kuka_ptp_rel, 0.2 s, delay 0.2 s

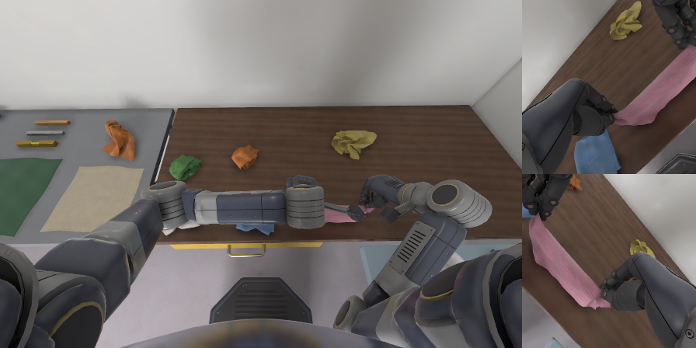R joints 59 2 -21 121 30 -100 -44, 359 -304 910, -4 0 -100, 95 31 -3, 0, tips 17 44 124, 23 54 127, 6 50 126, -13 47 122, -27 49 110. L joints -6 47 -79 99 13 -96 76, 358 -122 910, -3 0 -100, -97 24 3, 0, tips 13 -48 122, 22 -55 127, 3 -48 125, -13 -46 122, -28 -49 109. Torso joints 623. Base. Head 0 57. Camera 102 -1 1471, 54 0 -84, 0 -100 0

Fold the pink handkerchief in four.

R: PTP_REL {A1 -1.14, A2 1.02, A3 -0.86, A4 -1.81, A5 -1.51, A6 0.56, A7 1.22}
L: PTP_REL {A1 0.74, A2 -0.35, A3 0.61, A4 -1.41, A5 1.17, A6 1.86, A7 -1.15}
